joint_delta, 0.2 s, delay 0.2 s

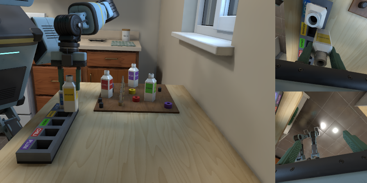R joints 153 62 -78 124 -56 112 -110, 358 -279 1041, 0 0 -100, 0 -100 0, 110. L joints -21 143 67 120 111 -69 29, 446 121 917, 9 -11 -99, 73 68 -1, 43. Torso joints 293. Base. Camera 1062 -317 1153, -56 76 -32, 80 60 4

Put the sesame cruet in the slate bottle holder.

R501500501500501501500500 L489529522526492513531486 B500500500
